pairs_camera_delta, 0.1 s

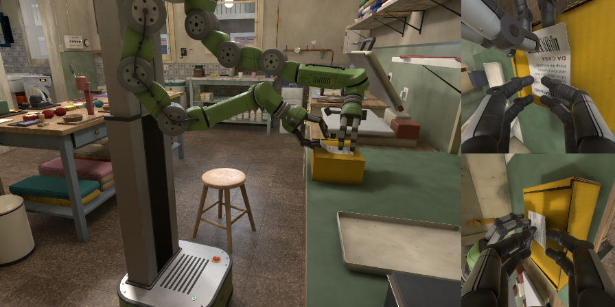R 309 -52 993, 82 58 4, -55 75 38, 22, tips 18 -18 146, 18 20 147, -18 20 147, -18 -20 146. L 388 -25 972, -24 93 -27, 32 34 88, 10, tips 18 12 146, 18 -15 146, -18 -14 147, -18 11 145. Base. Camera 1218, 0 -94 -33

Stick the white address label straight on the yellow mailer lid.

R: position x=+1 y=+0 z=-1 rotation rx=-0.1 ry=+0.0 rz=+0.1 grip=+10 thumb thumb_x=+0 thumb_y=-4 thumb_z=+0 index index_x=+0 index_y=+6 index_z=-1 middle middle_x=+0 middle_y=+1 middle_z=+0 ring ring_x=+0 ring_y=-1 ring_z=+0 | L: position x=-2 y=+7 z=+2 rotation rx=+0.1 ry=+0.1 rz=+0.6 grip=+11 thumb thumb_x=+0 thumb_y=+11 thumb_z=+4 index index_x=+0 index_y=+0 index_z=+0 middle middle_x=+0 middle_y=+0 middle_z=+0 ring ring_x=+0 ring_y=+12 ring_z=+3 | base forward=+0 left=+0 turn_left=+0.0
